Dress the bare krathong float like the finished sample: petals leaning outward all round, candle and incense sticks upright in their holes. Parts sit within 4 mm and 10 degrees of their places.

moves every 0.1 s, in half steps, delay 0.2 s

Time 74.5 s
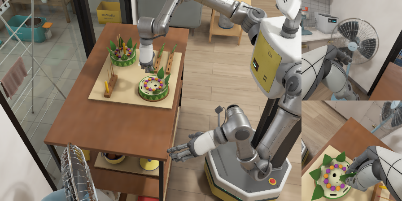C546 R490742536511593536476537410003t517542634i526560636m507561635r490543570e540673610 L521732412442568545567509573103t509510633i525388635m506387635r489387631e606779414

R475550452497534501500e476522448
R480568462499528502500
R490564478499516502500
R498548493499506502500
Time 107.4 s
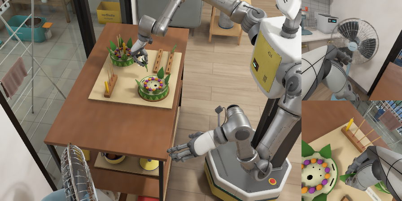C546 R482753561537593500407537501003t517541635i526560636m507561635r490543570e547675624 L521732412442568545567509573103t509510633i525388635m506387635r489387631e606779414

R491500481499538502500
R491502481499538502500e481498467
R491504481500538500500
R494508479502538501500
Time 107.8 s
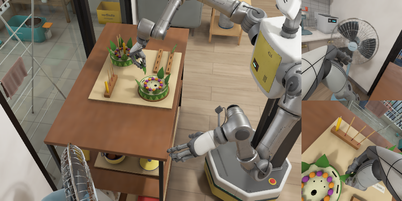C546 R479753556535593490411536527003t517541635i526560636m507561635r490543570e544674619 L521732412442568545567509573103t509510633i525388635m506387635r489387631e606779414

R495512484502534501500
R497522489500522500500
R499528496500510500500
R501520498
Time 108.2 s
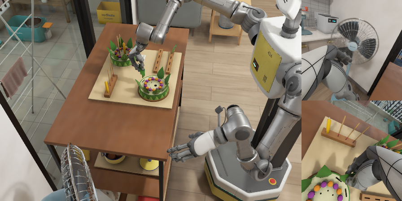C546 R477755552531593482421536549003t517541635i526560636m507561635r490543570e541676614 L521732412442568545567509573103t509510633i525388635m506387635r489387631e606779414

R502504501499500502500
hold
hold
hold
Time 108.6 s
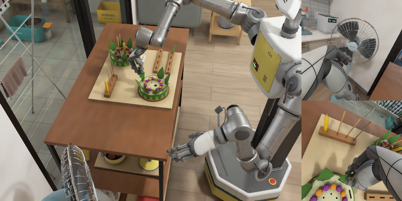C546 R477759551530593481422536551003t517541635i526560636m507561635r490543570e540677614 L521732412442568545568509573103t509510633i525388635m507387635r489387631e606779414

hold
R501500503
hold
hold
hold
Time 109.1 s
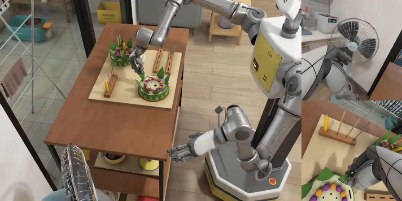C546 R477759552530593481422536551003t517541635i526560636m507561635r490543570e540677614 L521732412442568545568509573103t509510633i525388635m507387635r489387631e606779414

R503502499
R503508499
R503514499
R502516501
R502510501
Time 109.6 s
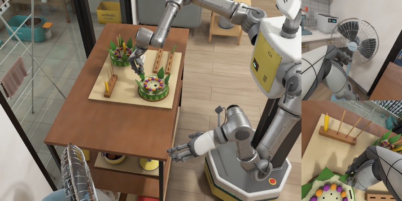C546 R477761551530593481422536551003t517541635i526560636m507561635r490543570e540678614 L521732412442568545568509573103t509510633i525388635m507387635r489387631e606779414

hold
hold
R502508501
R502516501
R502518501
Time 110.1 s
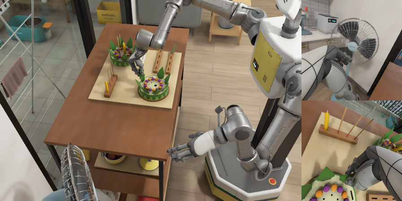C546 R477763551530593481422536551003t517541635i526560636m507561635r490543570e539679614 L521732412442568545568509573103t509510633i525388635m506387635r489387631e606779414

R502514501
Rt500501500i500499500
Rt500499500i500501500m500501500
hold
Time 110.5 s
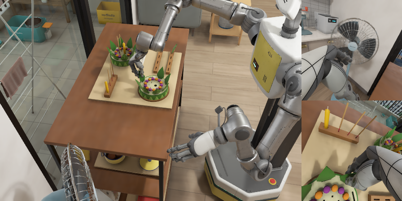C546 R477766551531593481422536551003t517541635i526560636m507561635r490543570e539681613 L521732412442568545568509573103t509510633i525388635m507387635r489387631e606779414

Rt500499500i500501500m500502500
Rt500498500i500502500
Rt499496500i500504500m500503500
Rt499495500i500505500m500505500r500500501
